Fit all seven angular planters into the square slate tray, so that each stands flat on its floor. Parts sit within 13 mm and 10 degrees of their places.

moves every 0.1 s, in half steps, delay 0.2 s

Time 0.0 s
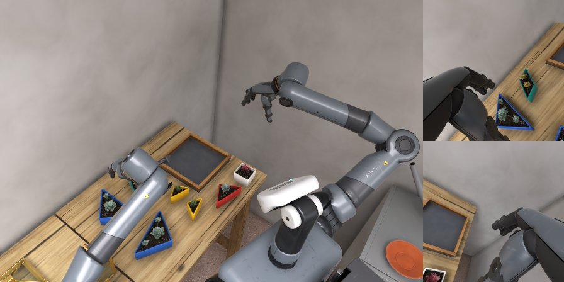C544 R555692492500600500437500577096t517487622i529606624m506607625r482607621e646667428 L453713423500600500563500422096t517513622i529394623m506393625r482393621e435704328

hold
B504500506
B513500521
L497502501 B523501539
R488504505 B529501549
L489506502 B526501544
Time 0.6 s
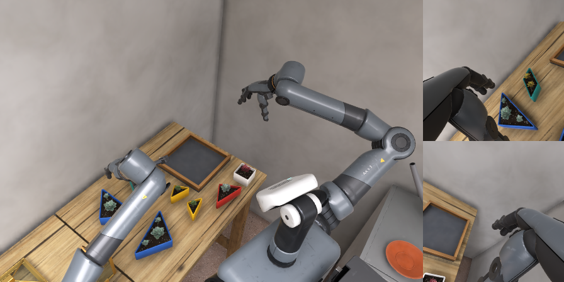C544 R545692495499600500433499574096t517487622i529606624m506607625r482607621e638667436 L447712420499600500567501426096t517513622i529394623m506393625r482393621e432704324

B516501526
hold
R521492493 L516490495
hold
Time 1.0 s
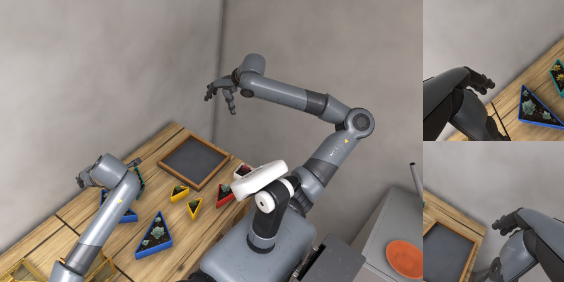C544 R522693499501600500426501567096t517487622i529606623m506607625r482607621e624667449 L432714415500600500574500433096t517513622i529394623m506393625r482393621e429704318

hold
hold
hold
hold
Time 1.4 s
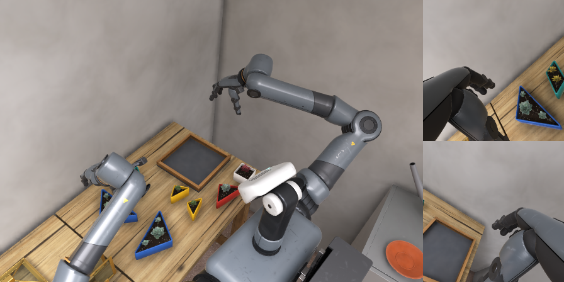C544 R526692499500600500427500568096t517487622i529606623m506607625r482607621e625667448 L434713416500600500573500432096t517513622i529394623m506393625r482393621e429704319

hold
hold
hold
R497498500 L497500500
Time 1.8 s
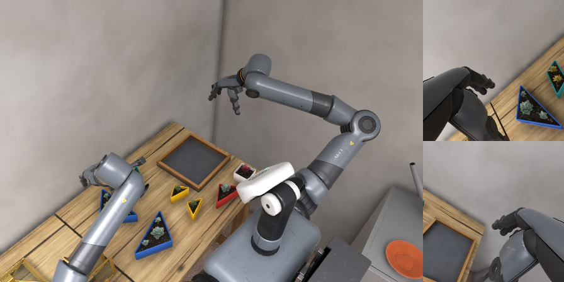C544 R526692499500600500427500568096t517487622i529606623m506607625r482607621e625667448 L435713416499600500573501432096t517513622i529394623m506393625r482393621e429704319

R498490499e500490500 L500490500e500490500
R501480498e500478500 L501478498e500480500
R503470500e501468498 L501468498e500470500
R500460500e500462500 L500462500e500462500
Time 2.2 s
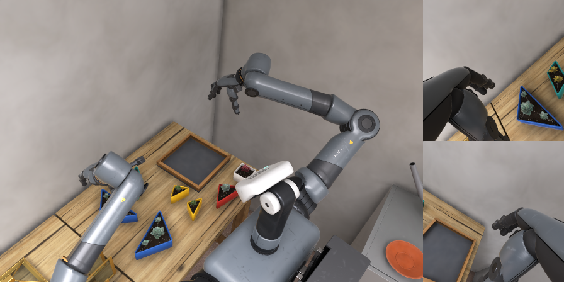C544 R525690499500600500427500568096t517487622i529606623m506607625r482607621e625665448 L434710416500600500573500432096t517513622i529394623m506393625r482393621e429702319

R500452500e498460503 L500454500e499454502
R500448500e498462506 L500448500e500454503
R500450500e499460504 L500450500e500454503
R500456500e500456500 L500454500e500456500
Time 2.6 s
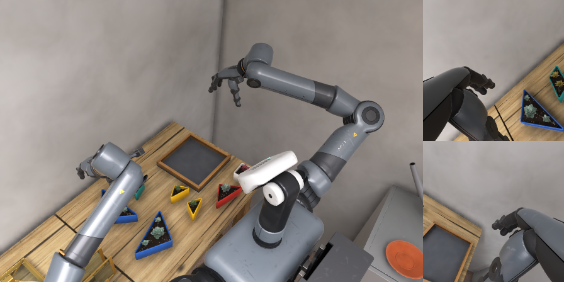C544 R526680499500600500427500568096t517487622i529606623m506607625r482607621e625657449 L434701416499600500573500432096t517513622i529394623m506393625r482393621e429692319

R500458500e500456500 L500458500e500458500
R500458500e500456500 L500458500e500458500
R500456500e501456498 L500458500e500456500
R500456500e500456500 L500456500e500456500
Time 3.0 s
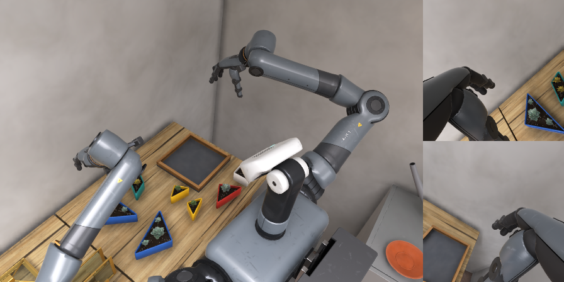C544 R526670499500600500427500568096t517487622i529606623m506607625r482607621e625647449 L434691416500600500573500432096t517513622i529394623m506393625r482393621e429683320

R500456500e500456500 L501454498e500456500
R500456500e500456500 L501456498e500456500
R501456498e500456500 L500456500e500456500
R500456497e500456500 L500456500e500456500
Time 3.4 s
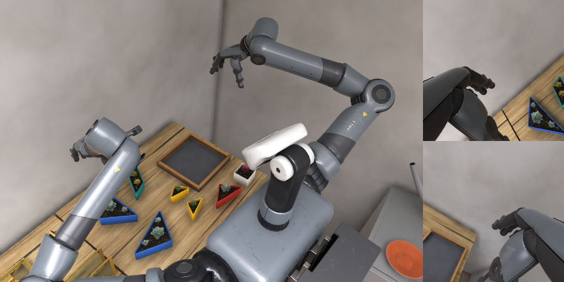C544 R526661499500600500427500568096t517487622i529606623m506607625r482607621e625638449 L434681416499600500573500432096t517513622i529394623m506393625r482393621e429673319

R498458499e500456500 L500458500e500456500
R500456500e500456500 L500456500e500456500
R500454500e500456500 L500456500e500456500
R500456500e500456500 L500456500e500456500
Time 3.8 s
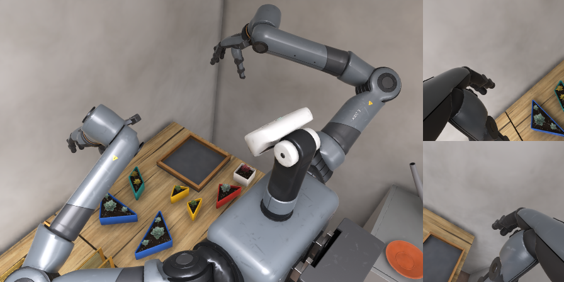C544 R526651499500600500427500568096t517487622i529606623m506607625r482607621e625629449 L434672416500600500573500432096t517513622i529394623m506393625r482393621e429664320

R500458500e501456498 L500458500e501456498
R500458500e501456498 L500456500e500456500
R500460500e501456498 L500460500e501458498
R500466500e502454494 L500466500e501462496
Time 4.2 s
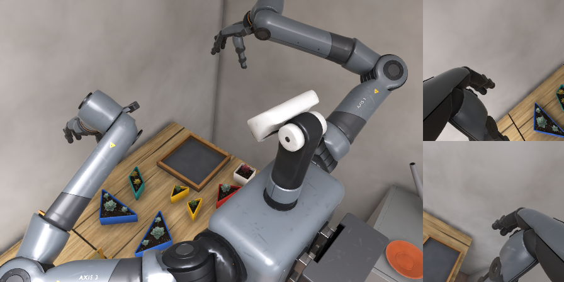C544 R526642499500600500427500568096t517487622i529606623m506607625r482607621e625619449 L434662416499600500573500432096t517513622i529394623m506393625r482393621e429654319

R500476500e502460494 L501478498e501470496
R501486498e502480497 L501488498
Re501494498
hold
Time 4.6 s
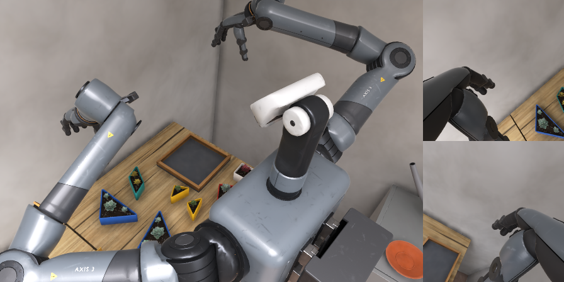C544 R526637499500600500427500568096t517487622i529606623m506607625r482607621e625611448 L435657416499600500573501432096t517513622i529394623m506393625r482393621e429648319

R499500502
hold
hold
hold
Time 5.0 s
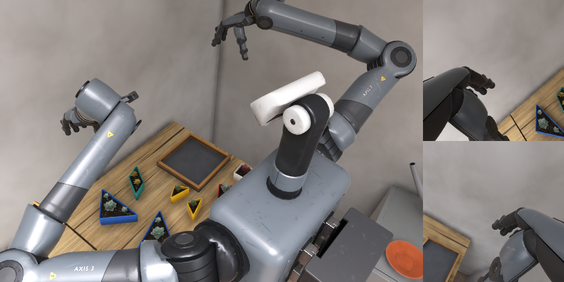C544 R525637499500600500427500568096t517487622i529606623m506607625r482607621e625611448 L434657416500600500573500432096t517513622i529394623m506393625r482393621e429648319

Rr501492501
Rr503463497
Rr505438472
Rr504445451
Rr502470454
hold
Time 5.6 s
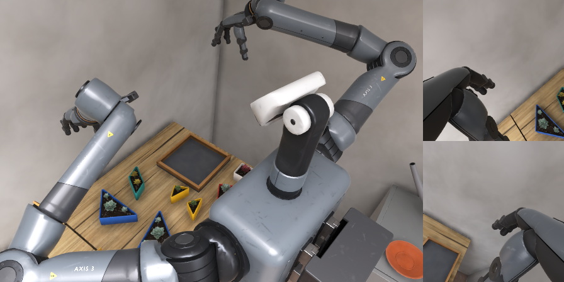C544 R526637499500600500427500568096t517487622i529606623m506607625r486556608e625611448 L434657416499600500573500432096t517513622i529394623m506393625r482393621e429648319

Rr500499492
Rr500500495
R501510498t500505501i499495501m500494500r500501495 L496494495
R501528496t500511502i499489501m500489500 L491488488
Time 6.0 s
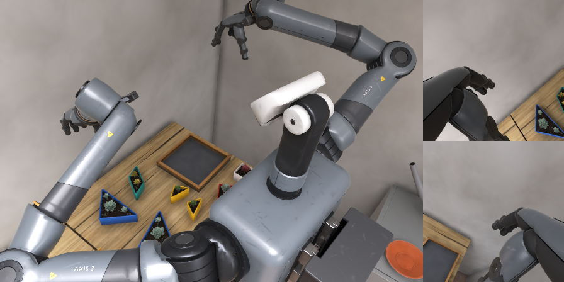C544 R526637499500600500427500568096t517487622i529606623m506607625r487540571e625611448 L435657416499600500573500432096t517513622i529394623m506393625r482393621e429648319

R502554491t500513502i499489501m500488500 L482490471
R504578485500502500500t500511501i500495500m500495500 L467498447
R505594481500504500500i500496500m500495500 L463506436
R503602480t500497501i500498500m500498500 L470508447
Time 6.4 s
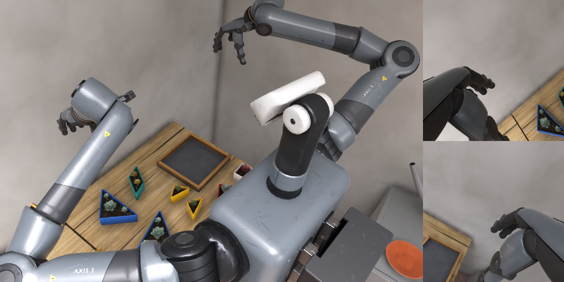C544 R526645498500600500427500568082t517497624i528595625m506596625r487541567e627608443 L432656412500600500573500432096t517513622i529394623m506393625r482393621e430647312

R502604481502504501500t500505501i500494501m500494500r500500498 L482506468
R504606485500504500500t500494498i500499500m500498500r500499500 L492502491498500499500
R504594488500504500500t500499499r500500501
R503566490t500497498
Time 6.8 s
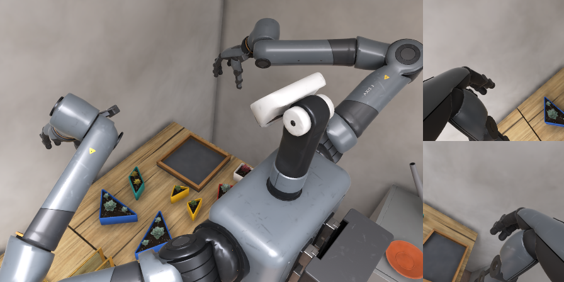C544 R526667493500600500429500570074t517501625i528591625m506592625r487541566e626605440 L426657402500600500573501432096t517513622i529394623m506393625r482393621e433647302

R502544491t500501499e492492501
R503534492502502501500t500502500e470462487
R503534492t500508501i500495500m500496500r500500499e444432475
R499542489500502500500t500501500i500499500m500501500r500499500e425426476
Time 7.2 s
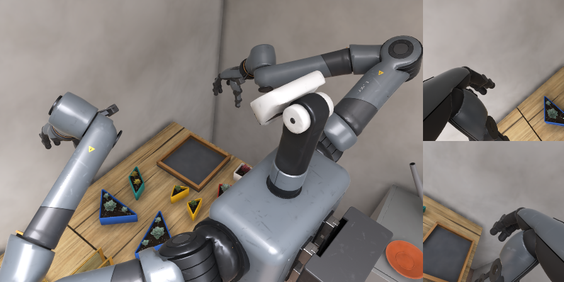C544 R527681491500600500430500571076t517500624i528592625m506592625r487541567e623601440 L426657403500600500573500432096t517513622i529394623m506393625r482393621e432647303

R498562483i500501500m500501500e439462504
R502580481498502499500t500498499e484518541
R506592479500504500500e525568567
R508600476r500501500e540600576
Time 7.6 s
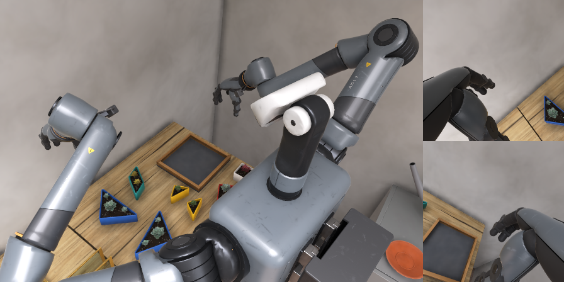C544 R527692488500600500431500572073t517502624i528591625m506592625r487540567e612594441 L426657402500600500573500432096t517513622i529394623m506393625r482393621e433647303

R509604472499504502500
R507602468500504500500
R504600462500504500500
R504598458500504500500
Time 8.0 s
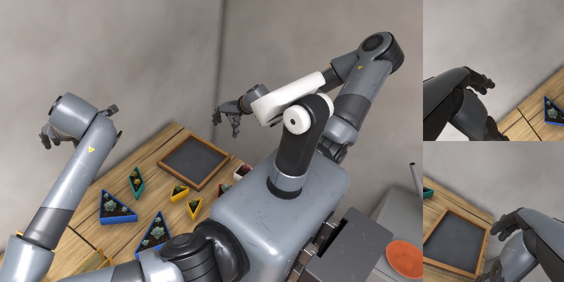C544 R529714483500600500433500574073t517502623i528592625m506592625r487540567e621619456 L426657403500600500573500432096t517513622i529394623m506393625r482393621e432647303

R507596455500504500500
R509594449500504500500
R511588440
R511578430500504500500e511594473
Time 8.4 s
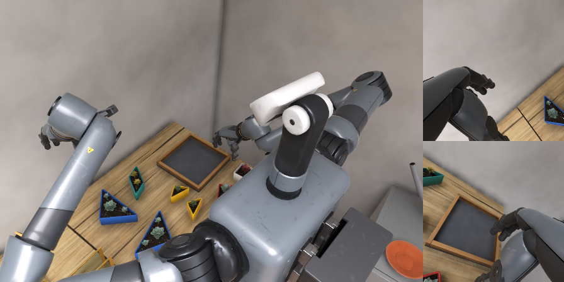C544 R530735474500600500436500576073t517502623i528592625m506592625r487541567e629651457 L426657402500600500573500432096t517513622i529394623m506393625r482393621e432647303

R509558436e505568476
R506534449
R506516469
hold
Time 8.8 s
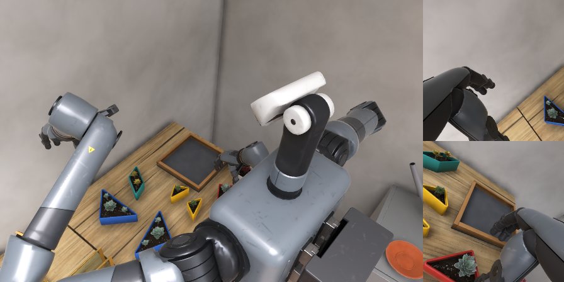C544 R532749460500600500437500578073t517502623i528592625m506592625r487541567e631667452 L426657402500600500573500432096t517513622i529394623m506393625r482393621e432647303

hold
hold
hold
hold
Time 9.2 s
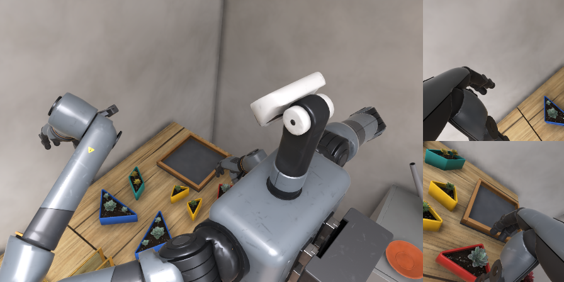C544 R533751458500600500437500578073t517502623i528592625m506592625r487541567e631667451 L426657402500600500573500432096t517513622i529394623m506393625r482393621e432647303

R497516498
R494532498
R494542498
R498544499
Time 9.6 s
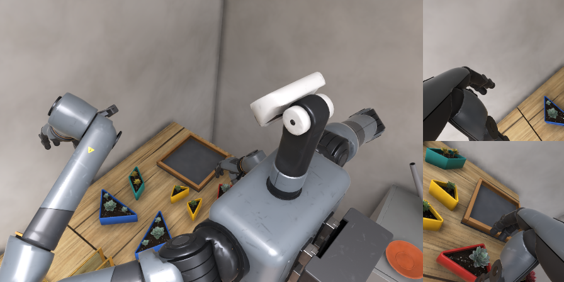C544 R532754457500600500437500578073t517502623i528592625m506592625r487541567e630671450 L426657402500600500573500432096t517513622i529394623m506393625r482393621e432647303

R500540500
R500536500t500504500i500498500m500497500
R500528500t500510500i499492500m500492500
R500518500t500513500i499489500m500488500
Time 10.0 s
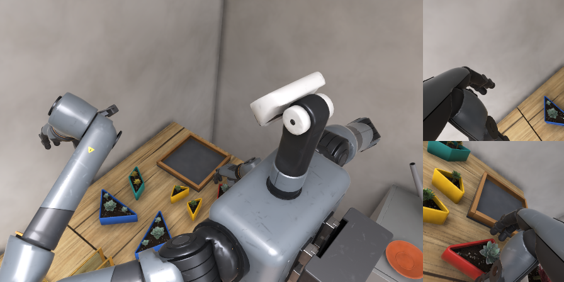C544 R532763457500600500437500578073t517502623i528592625m506592625r487541567e629677448 L426657402500600500573500432096t517513622i529394623m506393625r482393621e432647303

R500508500t500512500i499489500m500488500
Rt500498500i500501500m500488500
Rt500504500i500499500m500499500
Rt501514499i500494500m500497499r500500497
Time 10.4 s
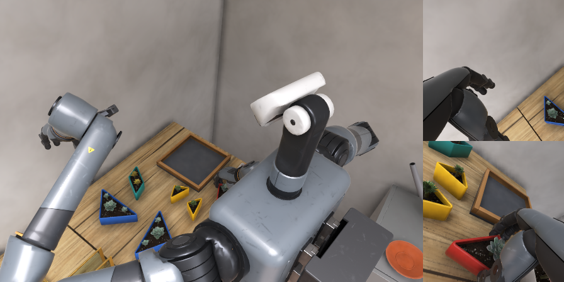C544 R532765457500600500437500578057t517509623i527584625m506581625r487541567e629679447 L426657402500600500573500432096t517513622i529394623m506393625r482393621e432647303

Rt501525497i499490499m500495498
Rt502526496i499488499m500491497r500500497
Rt502525496i499486498m500488497r500500497
Rr500500497
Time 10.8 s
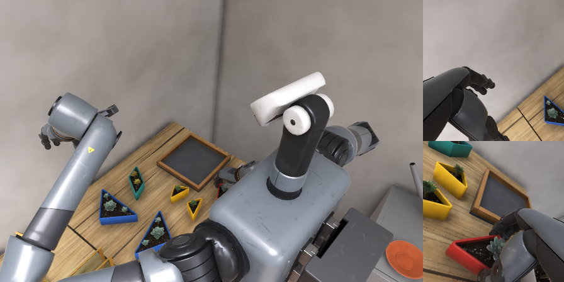C544 R532765457500600500437500578054t516512623i527585625m506581625r487541564e629679447 L426657402500600500573500432096t517513622i529394623m506393625r482393621e432647303

R498498499i499485499r500500497
R498482499r500500497
R498464503500502500500e502476514
R489450524500504500500i499486499r500501497e495470524
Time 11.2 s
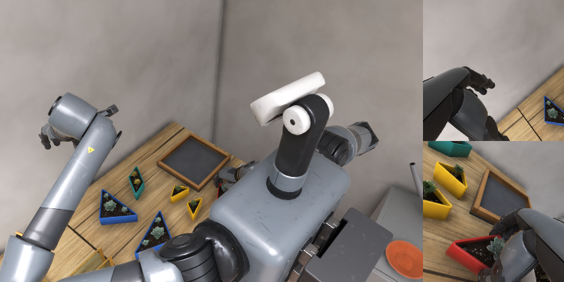C544 R532764457500600500437500578054t516512623i527584625m506581624r487541561e629678447 L426657402500600500573500432096t517513622i529394623m506393625r482393621e432647303

R476446547500508500500e485474529
R463456568500512500500e475492529
R457470583500516500500t503525496r500501498e465510526
R455482589500520500500e456522524
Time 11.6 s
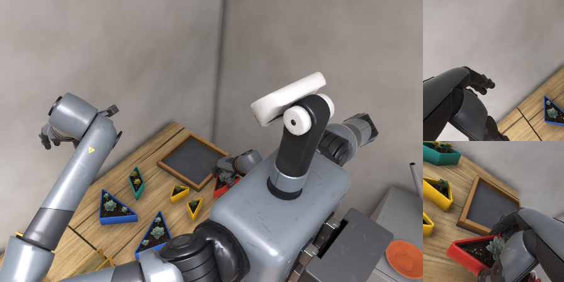C544 R527754466500600500442500581054t516512623i527584625m506580624r487542558e626674453 L426657402500600500573500432096t517513622i529394623m506393625r482393621e432647303

R454488590502522501500e450526522 L500500500
R454492590502524501500e446530521
R455494589503524500500e441530521
R455496589503522500500e437528520
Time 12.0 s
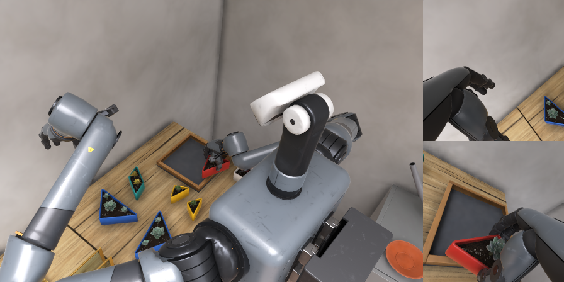C544 R517752486500600500456500590054t517512623i527584625m506580624r486542556e616679458 L426657402500600500573500432096t517513622i529394623m506393625r482393621e433647303

R454498590500522500500e434526517
R454500590500522500500e429524517
R455502589502522501500e425520516
R456506587502520501500e422516513
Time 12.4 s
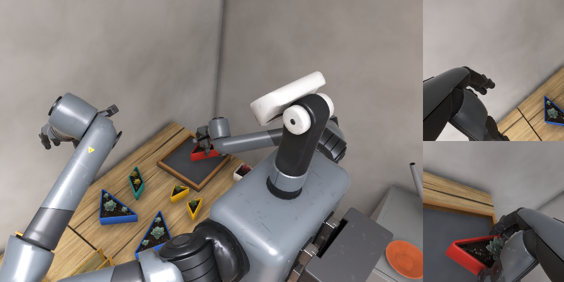C544 R507752505500600499472501596054t517512623i527584625m506580624r486542556e601685462 L426657402500600500573500432096t517513622i529394623m506393625r482393621e433647303

R458508581502518501500e423512512
R467508563502512501500
R480506543
R491504521503502500500
